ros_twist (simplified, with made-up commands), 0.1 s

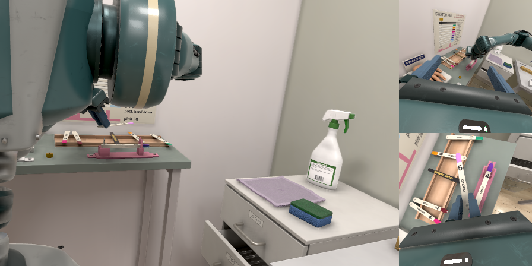R 536 -199 98, 38 -49 -79, -78 -62 0, 15. L 416 115 272, 53 -83 -18, -84 -54 4, 110. Camera -452 -138 318, 91 -34 -22, -32 -94 13

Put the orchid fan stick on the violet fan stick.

right_twist: {linear: {x: -0.028, y: -0.020, z: -0.012}, angular: {x: -0.01, y: 0.03, z: -0.69}}
right_gripper: {position: 0.008}
left_twist: {linear: {x: 0.000, y: 0.000, z: 0.000}, angular: {x: 0.00, y: 0.00, z: 0.00}}
left_gripper: {position: 0.110}
